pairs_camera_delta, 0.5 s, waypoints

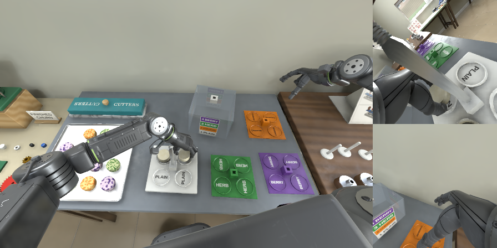R 384 -139 622, -47 50 73, 6 -80 59, 81, tips 13 -11 103, 20 89 104, 5 90 105, -8 33 56, -18 33 50. L -8 121 662, 0 59 80, -99 -8 6, 45, tips 13 -11 105, 20 -68 106, 5 -68 105, -9 -34 51, -18 -33 46. Base. Camera 655, 0 -60 -80

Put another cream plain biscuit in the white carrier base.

R: position x=+0 y=+0 z=+0 thumb thumb_x=+0 thumb_y=+0 thumb_z=+0 index index_x=+0 index_y=+0 index_z=+0 ring ring_x=+0 ring_y=+0 ring_z=-1 little little_x=+0 little_y=+0 little_z=+0 | L: position x=+0 y=+11 z=+16 rotation rx=-0.2 ry=+0.1 rz=-0.1 grip=-15 thumb thumb_x=+0 thumb_y=-4 thumb_z=+0 index index_x=+0 index_y=+2 index_z=+0 middle middle_x=+0 middle_y=+2 middle_z=+0 ring ring_x=+1 ring_y=-1 ring_z=+1 little little_x=+0 little_y=+0 little_z=+0 | base forward=+0 left=+0 turn_left=+0.0
